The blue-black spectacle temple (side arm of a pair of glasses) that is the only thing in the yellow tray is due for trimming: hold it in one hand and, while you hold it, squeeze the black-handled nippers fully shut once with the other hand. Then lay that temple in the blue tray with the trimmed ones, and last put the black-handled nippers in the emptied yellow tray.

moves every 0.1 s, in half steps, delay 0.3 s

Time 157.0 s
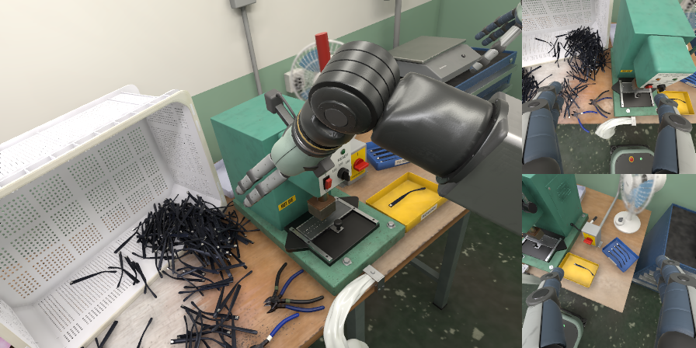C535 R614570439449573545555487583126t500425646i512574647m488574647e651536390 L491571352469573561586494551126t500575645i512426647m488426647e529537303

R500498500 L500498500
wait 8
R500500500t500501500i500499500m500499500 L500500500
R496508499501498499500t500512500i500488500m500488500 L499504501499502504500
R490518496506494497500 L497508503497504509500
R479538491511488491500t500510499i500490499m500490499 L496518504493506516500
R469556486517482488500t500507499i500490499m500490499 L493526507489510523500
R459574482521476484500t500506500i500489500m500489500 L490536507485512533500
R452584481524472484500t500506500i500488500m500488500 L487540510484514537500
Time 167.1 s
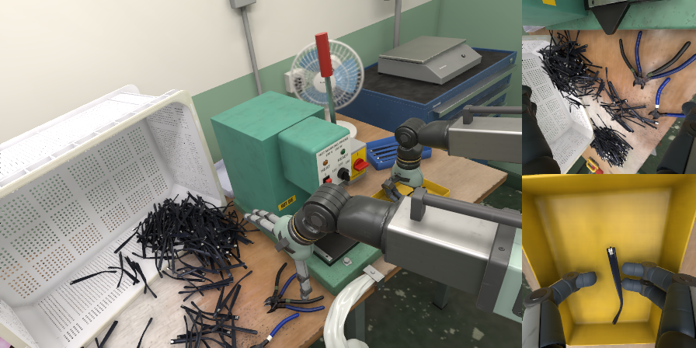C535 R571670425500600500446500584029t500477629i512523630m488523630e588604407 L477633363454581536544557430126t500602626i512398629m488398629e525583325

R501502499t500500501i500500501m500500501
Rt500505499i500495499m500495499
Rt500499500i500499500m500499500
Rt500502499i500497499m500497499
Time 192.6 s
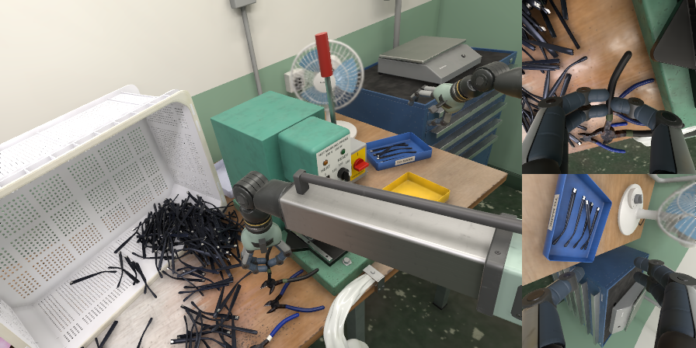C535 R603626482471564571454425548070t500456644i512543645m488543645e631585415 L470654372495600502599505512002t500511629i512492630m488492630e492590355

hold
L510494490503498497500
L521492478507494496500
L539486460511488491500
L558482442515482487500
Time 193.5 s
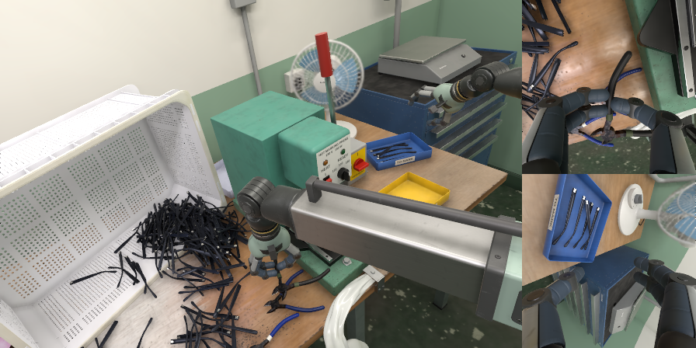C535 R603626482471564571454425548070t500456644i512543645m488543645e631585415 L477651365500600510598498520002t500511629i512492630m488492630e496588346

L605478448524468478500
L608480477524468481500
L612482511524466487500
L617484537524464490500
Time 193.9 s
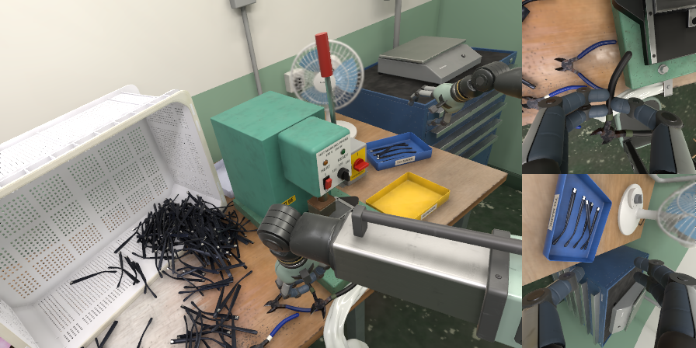C535 R603626482471564571454425548070t500456644i512543645m488543645e631585415 L494647351511596526591480535002t500511629i512492630m488492630e507586324

L617484557521464493500
L613484570515464493500
L605484581507466496500
L598486591501466499500
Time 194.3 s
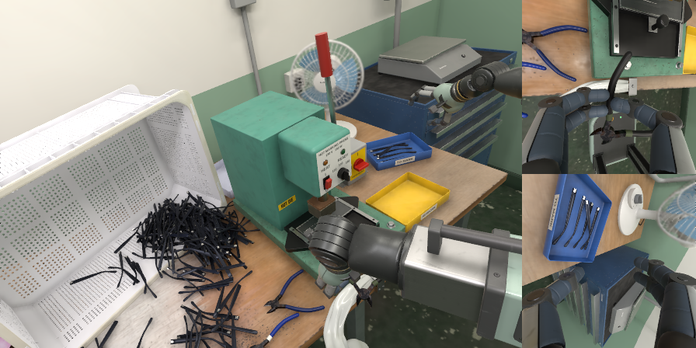C535 R603626481471564571454425548070t500456644i512543645m488543645e631585415 L514644354511590542580467550002t500511629i512492630m488492630e526586314

L591486599497466500500
L590486603493466502500
L584490606490468499500
L581496609489468497500t500485490i500514491m500513491
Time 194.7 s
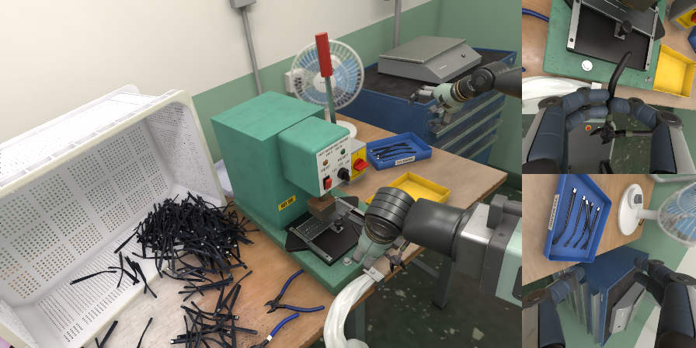C535 R603626482471564571454425548070t500456644i512543645m488543645e631585415 L532642369502588547568464564002t500511629i512492630m488492630e546586320

L574508610486468495500
L569518613483468492500
L563528616480470489500
L560534616477470489500
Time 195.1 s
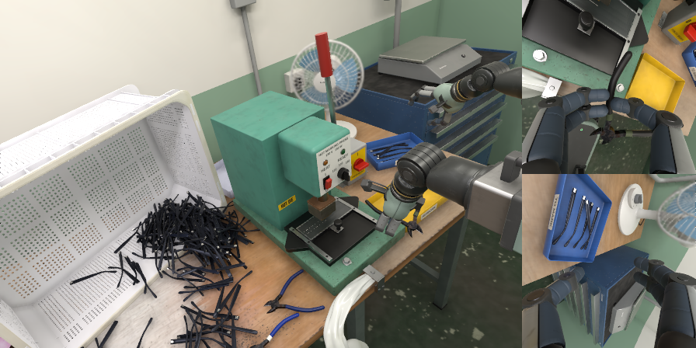C535 R604626482471564571454425548070t500456644i512543645m488543645e631585415 L547641388494591541553468579002t500511629i512492630m488492630e561584338

L553536606477472489500
L547532592481474490500
L534522569486480492500
L523514545491486495500
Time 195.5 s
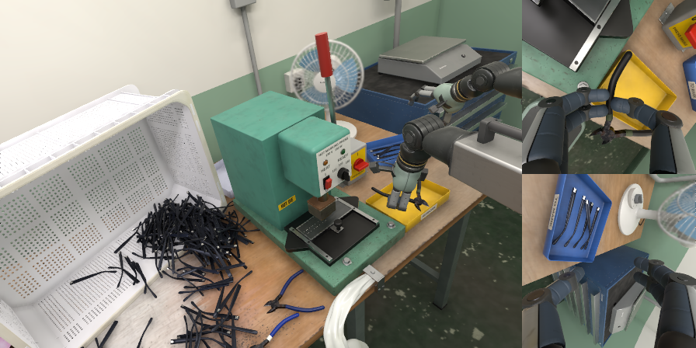C535 R604626482471564571454425548070t500456644i512543645m488543645e631585415 L558646408493596527536477591002t500511629i512492630m488492630e569585364

L513506524
hold
hold
hold
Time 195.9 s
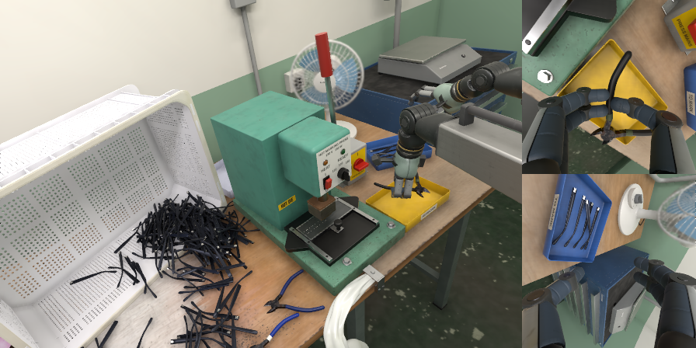C535 R604626482471564571454425548070t500456644i512543645m488543645e631585415 L564651420494598518524484596002t500511629i512492630m488492630e573588384

L499500499499500499500
L499508499496500499500
L500518500493500499500
L500528500489500497500
L501534501489500497500
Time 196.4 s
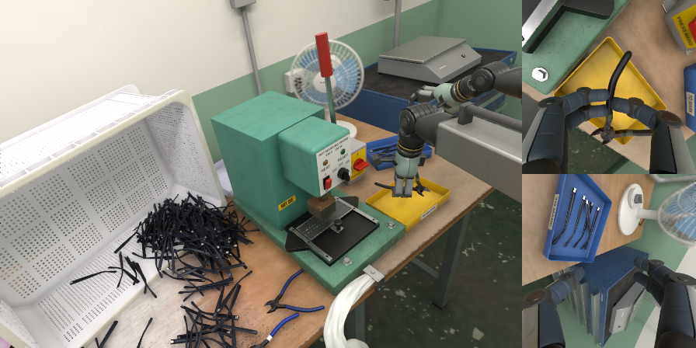C535 R604626482471564571454425548070t500456644i512543645m488543645e631585415 L564651421495598517523485596002t500511629i512492630m488492630e574589386

L500538500489500497500
L500534500491500497500
L500530500
L500528500
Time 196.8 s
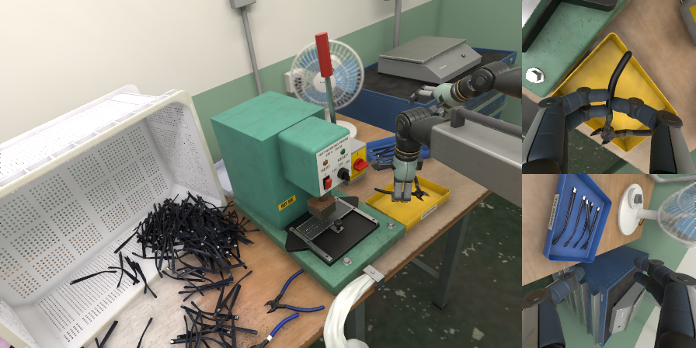C535 R604626482471564571454425548070t500456644i512543645m488543645e631585415 L564657421496599511523490597002t500511629i512492630m488492630e573592389

L499528499
L499526499
L499526499
L500524500
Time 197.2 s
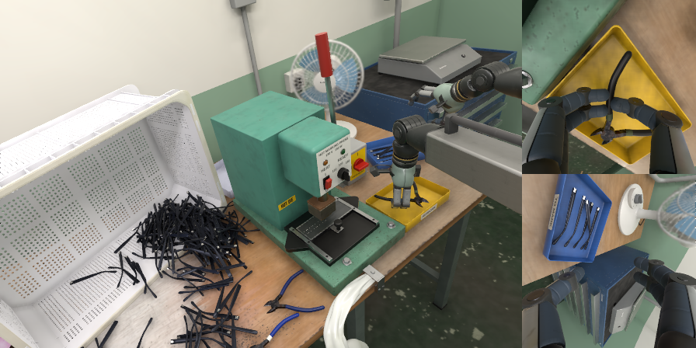C535 R604626482471564571454425548070t500456644i512543645m488543645e631585415 L564663421497600508523493597002t500511629i512492630m488492630e572598392

L500520500
L500514500
L501508499
hold
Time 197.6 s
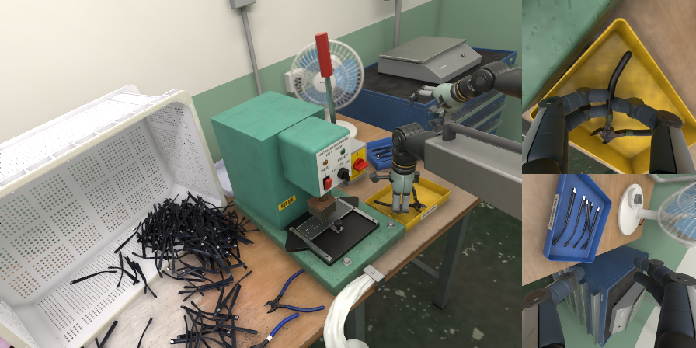C535 R604626482471564571454425548070t500456644i512543645m488543645e631585415 L564668421497600508523493597002t500511629i512492630m488492630e572602392

hold
hold
L499498499t500489494i500511493m500510494
Lt500496498i500504498m500504498
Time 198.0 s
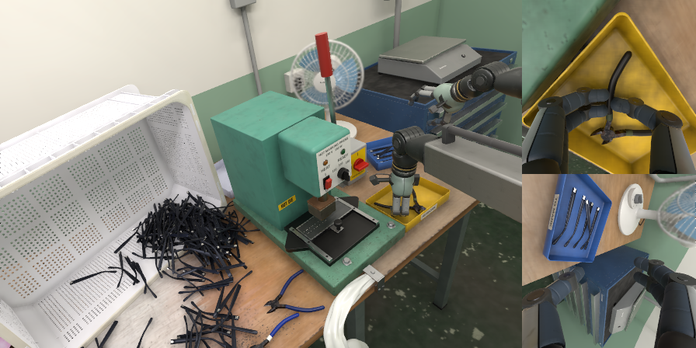C535 R604626482471564571454425548070t500456644i512543645m488543645e631585415 L564670421497600508523493597002t500511629i512492630m488492630e572604392

Lt500501500i500499500m500499500
L500498500t500503499i500497500m500497500
Lt500505500i500495500m500495500
Lt500508500i500491500m500491500
Lt500505500
